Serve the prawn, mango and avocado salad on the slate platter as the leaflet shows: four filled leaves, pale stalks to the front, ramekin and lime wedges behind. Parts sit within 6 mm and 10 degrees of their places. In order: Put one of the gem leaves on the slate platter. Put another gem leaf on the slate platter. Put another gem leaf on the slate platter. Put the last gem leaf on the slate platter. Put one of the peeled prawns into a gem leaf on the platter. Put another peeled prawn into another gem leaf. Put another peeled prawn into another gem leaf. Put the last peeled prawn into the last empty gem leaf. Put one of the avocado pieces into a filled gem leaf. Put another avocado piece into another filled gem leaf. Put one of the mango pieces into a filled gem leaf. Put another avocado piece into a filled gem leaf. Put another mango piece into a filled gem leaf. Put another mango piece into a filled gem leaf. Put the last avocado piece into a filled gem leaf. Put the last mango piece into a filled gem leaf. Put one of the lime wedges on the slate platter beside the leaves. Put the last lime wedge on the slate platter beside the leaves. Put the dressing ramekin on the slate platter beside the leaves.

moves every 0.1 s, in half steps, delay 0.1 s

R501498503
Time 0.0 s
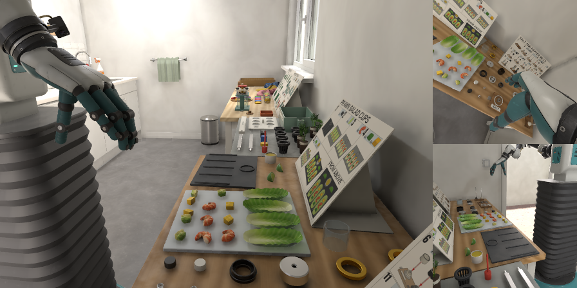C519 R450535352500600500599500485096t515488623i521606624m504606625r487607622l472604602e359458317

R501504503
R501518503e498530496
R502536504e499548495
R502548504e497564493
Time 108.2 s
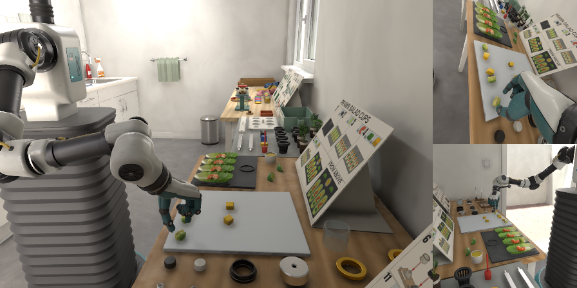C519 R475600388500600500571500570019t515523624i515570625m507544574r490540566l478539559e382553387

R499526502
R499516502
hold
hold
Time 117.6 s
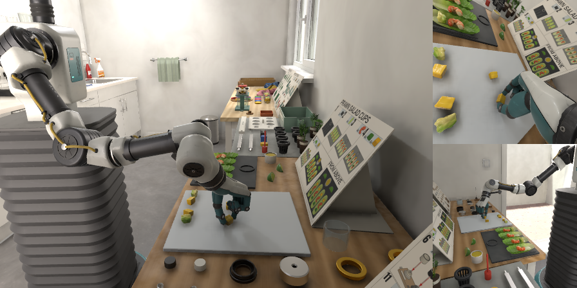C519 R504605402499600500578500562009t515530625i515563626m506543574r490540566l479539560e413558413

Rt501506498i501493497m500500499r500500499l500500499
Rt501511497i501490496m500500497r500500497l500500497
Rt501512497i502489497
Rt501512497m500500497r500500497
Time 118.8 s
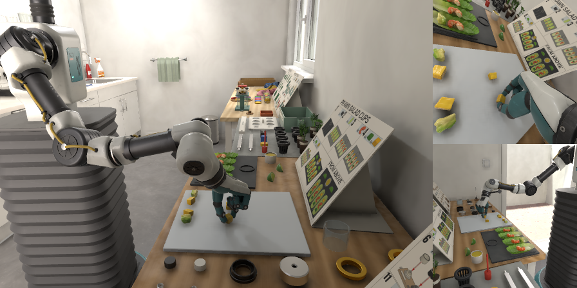C519 R504603402500600500578500562007t515531624i515561625m506544565r491540558l479541553e413558413

R498464520500496500500m500501498r499501499l500501498
R499460553500488500500
R500468591500478500500
R503482616500470500500m500501499r500501499
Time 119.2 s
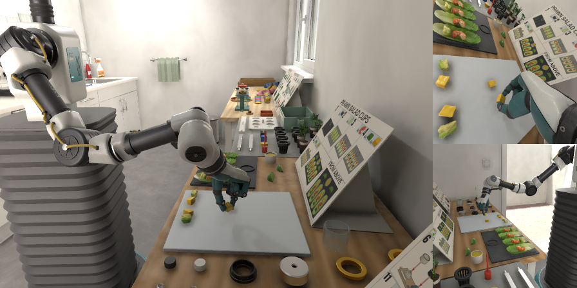C519 R504596411500600500573500568007t515531624i515561625m507545563r490541557l478541551e414559416

R503492628500466500500
R501496631500466500500
R501496631500466500500
R500496628500466500500
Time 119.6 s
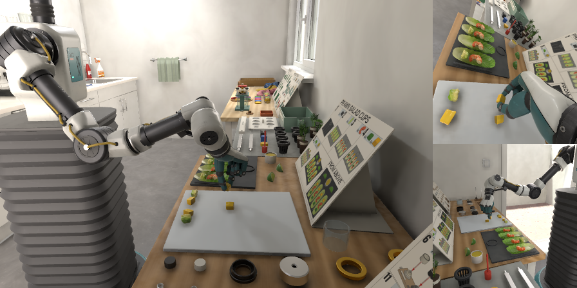C519 R505596437500600500556500583008t515531624i515561625m507545563r490542556l478542551e418562432

R501496631500466500500
R500498628500466500500
R502496629500466500500
R502496629500466500500
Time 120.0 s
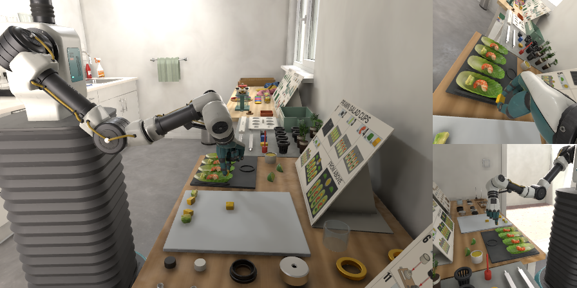C519 R505596463500600500534500594008t515531624i516560625m507545563r490542556l478542551e423559450

R502502618500470500500
R500512591500478500500
R498522557500486500500
R499524525
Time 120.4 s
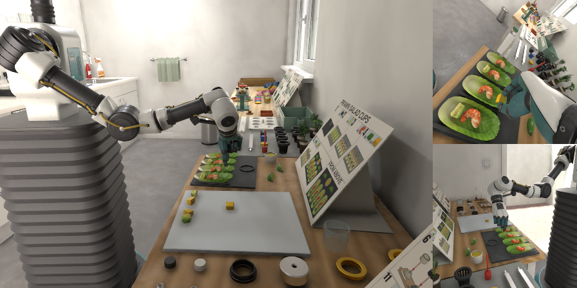C519 R506599482500600499517501598008t515531624i516560625m507545563r490542556l478542551e427554462

R499524506
R498520499i501491497r500501499
R497516501
R498510503
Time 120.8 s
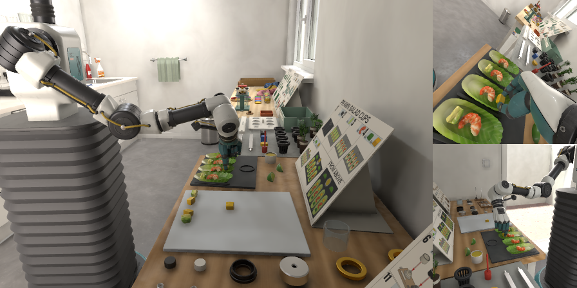C519 R506604483500600500517500599008t515531624i516561625m507545563r490543556l478542551e427554462

R498504503
hold
R497498501
hold
hold
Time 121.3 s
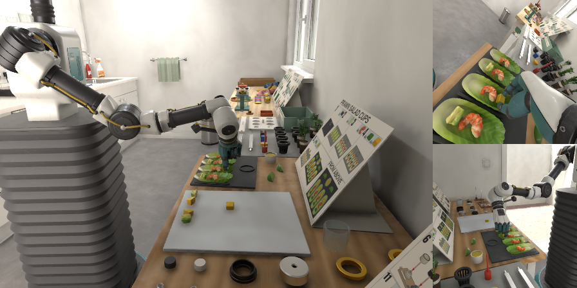C519 R506605483500600500517500599008t515531624i515561625m507545563r490543556l478542551e427554462

Rt501509498i501493498
Rt500503499i500498499
R499496502t500499500i500501500
Rt500497500i500503500
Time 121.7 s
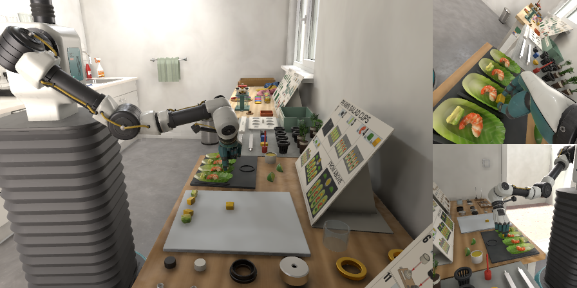C519 R506605483500600500517500599009t515530624i515562625m507545563r490543556l478542551e427554462

Rt500496500i500503500
Ri500503500
Rt500496500
Ri499504501
Rt500495501
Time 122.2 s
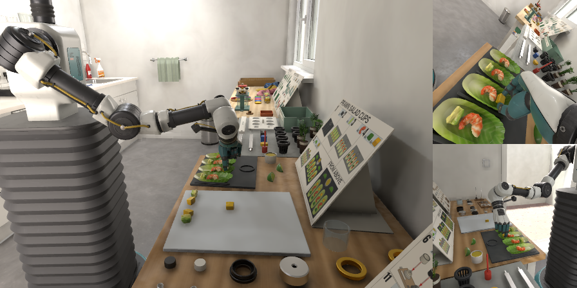C519 R506605483500600500517500599010t516529624i516562625m507545563r490543556l478542551e427554462

R497492501i499505501
R497486501t499494501
R499476502i499505501
R497468498500502500500t499495500i499504500
